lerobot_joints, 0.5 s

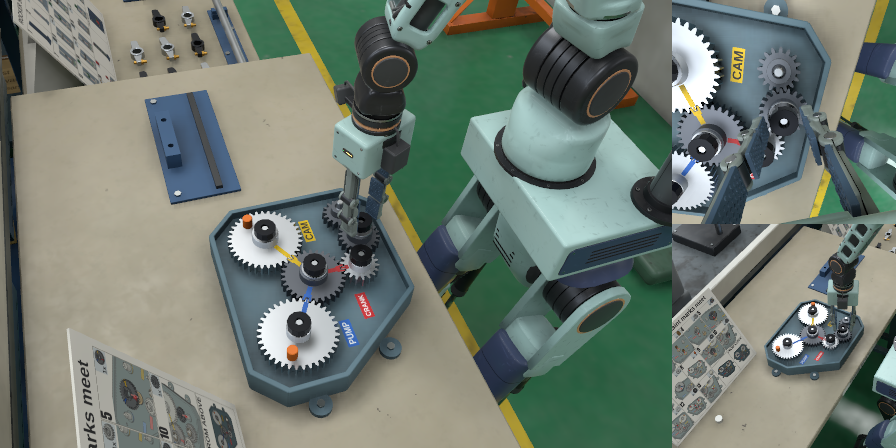R joints -12 9 -20 145 6 26 -127, 299 -32 101, 0 0 -100, -91 -41 1, 40. Torso joints 405. Base. Camera 605 551 828, -27 -60 -75, -94 34 7
{"j1.pos": -12.3, "j2.pos": 9.0, "j3.pos": -19.6, "j4.pos": 145.4, "j5.pos": 6.3, "j6.pos": 26.4, "j7.pos": -127.2, "grip.pos": 29, "t1.pos": 404.9, "forward.pos": 0.0, "left.pos": 0.0, "turn_left.pos": 0.0}

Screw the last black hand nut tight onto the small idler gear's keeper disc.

{"j1.pos": -12.3, "j2.pos": 9.0, "j3.pos": -19.6, "j4.pos": 145.4, "j5.pos": 6.3, "j6.pos": 26.4, "j7.pos": -127.2, "grip.pos": 13, "t1.pos": 404.9, "forward.pos": 0.0, "left.pos": 0.0, "turn_left.pos": 0.0}
